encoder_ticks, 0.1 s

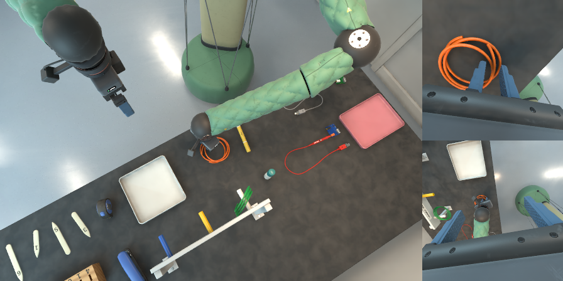R joints 104 30 -86 84 -79 102 -80, 864 -103 1307, -1 0 -100, -70 -71 0, 110. L joints 85 30 -110 90 84 -67 28, 811 89 827, 0 0 -100, -57 -82 0, 26. Torso joints 745. Camera 1116 175 1896, -29 -6 -96, -19 98 0
3229,2393,1071,3003,1148,3206,1137,110,3013,2386,797,3077,3007,1281,2370,26,745

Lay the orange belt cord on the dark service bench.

3230,2393,1071,3003,1148,3206,1137,110,3013,2386,797,3077,3007,1281,2370,42,745
